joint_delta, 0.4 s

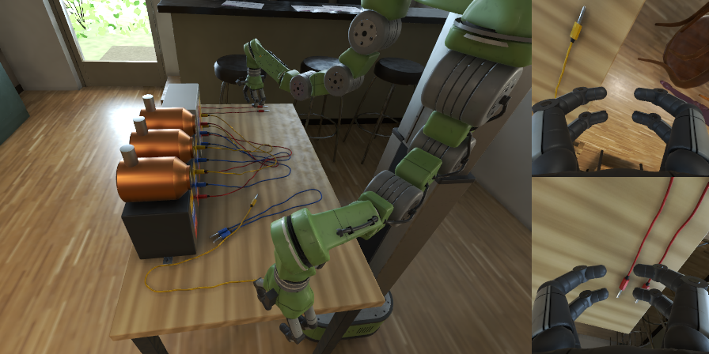R joints 54 20 30 56 126 137 140, 377 -615 59, -4 -1 -100, 41 -91 -1, 33, tips 18 -25 130, 18 24 130, -18 25 130, -18 -25 130. L joints 31 -20 73 60 119 149 27, 420 399 100, 0 0 -100, -49 87 0, 34, tips 18 25 131, 18 -25 131, -18 -25 130, -18 25 131. Torso joints 709. Base. Camera 519 620 672, -14 -74 -66, -99 13 6

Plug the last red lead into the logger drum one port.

R524532436501539447633501t500500500i500500500m500501500r500500500 L500501500500500500500499t500500500i500499500m500500500r500500500 B500500500
